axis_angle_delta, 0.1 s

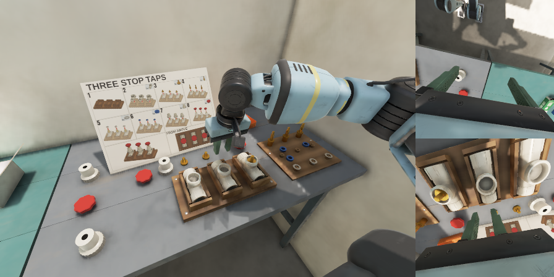R 557 -218 903, 20 0 -98, 0 100 0, 28. L 349 260 996, 0 0 -100, 0 100 0, 110. Base. Camera 217 -32 1247, 73 -29 -62, -37 -93 0

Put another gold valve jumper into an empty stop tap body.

right position: 2.9 4.0 -1.5; rotation: 0.03 0.99 -0.12 4.3
left position: 0.0 0.0 0.0
base: 0.0 0.0 0.0
